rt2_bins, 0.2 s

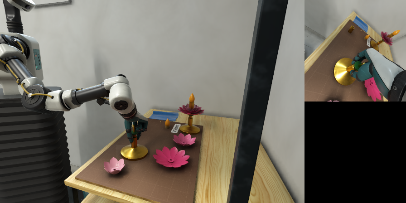R 523 -465 80, -1 0 -100, 65 76 -1, 19, tips 15 30 124, 24 63 125, 6 64 125, -10 40 60, -21 40 55. Base. Camera 414 -1097 407, 27 93 -26, 96 -28 1

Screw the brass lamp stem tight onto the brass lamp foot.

0 128 128 128 128 130 64 247 128 130 128 128 126 128 128 127 128 128 129 127 127 128 127 128 128 128
